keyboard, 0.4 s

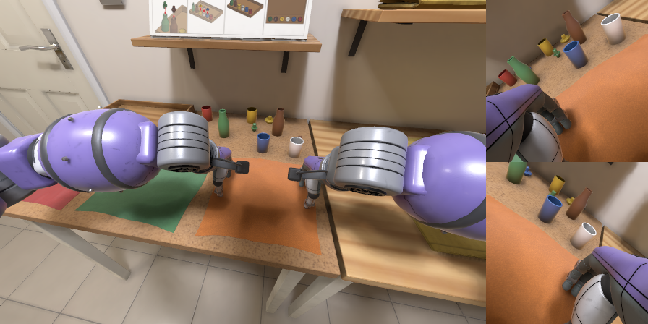R 154 336 260, 0 100 0, 15 0 99, 49, tips 15 15 124, 21 79 125, 4 79 125, -12 79 122. L -51 335 294, 0 100 0, -15 0 -99, 49, tips 15 -14 124, 21 -79 125, 4 -79 125, -12 -79 122. Base. Head 8 42. Camera 362, 0 67 74, 100 0 0

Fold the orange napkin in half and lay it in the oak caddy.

R> f7 z3 thumb 0 -1 0 index 0 1 0 ring 0 1 0 L> f7 z2 middle 0 -1 0 ring 0 -2 0
